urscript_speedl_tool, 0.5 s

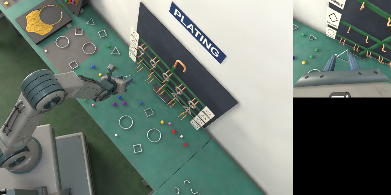R 26 1332 508, 53 68 51, 84 -36 -40, 41. Base. Camera 1485, 9 95 30, 100 -9 0

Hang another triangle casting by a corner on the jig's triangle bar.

speedl(in_tool([0.011, 0.197, -0.039, -0.40, 0.61, 0.00]), a=5)
rq_move(186)
set_base([0.000, 0.000, 0.000])
